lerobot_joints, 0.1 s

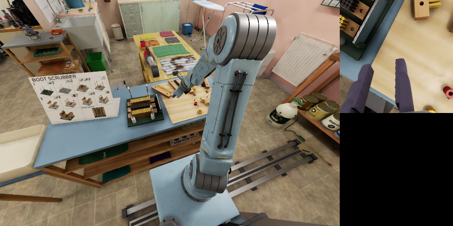R joints 28 23 11 121 46 33 67, 536 -66 157, 43 34 -84, 63 -78 0, 33. Torso joints 484. Base. Head -19 52. Camera 12 160 665, 59 -20 -78, -32 -95 0
{"j1.pos": 27.8, "j2.pos": 23.0, "j3.pos": 11.5, "j4.pos": 120.8, "j5.pos": 46.5, "j6.pos": 32.9, "j7.pos": 67.3, "grip.pos": 46, "t1.pos": 483.9, "forward.pos": 0.0, "left.pos": 0.0, "turn_left.pos": 0.0, "pan.pos": -18.8, "tilt.pos": 51.6}

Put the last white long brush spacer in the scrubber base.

{"j1.pos": 31.8, "j2.pos": 25.7, "j3.pos": 9.3, "j4.pos": 117.9, "j5.pos": 45.4, "j6.pos": 35.3, "j7.pos": 64.5, "grip.pos": 46, "t1.pos": 483.9, "forward.pos": 0.0, "left.pos": 0.2, "turn_left.pos": 0.0, "pan.pos": -18.9, "tilt.pos": 51.6}
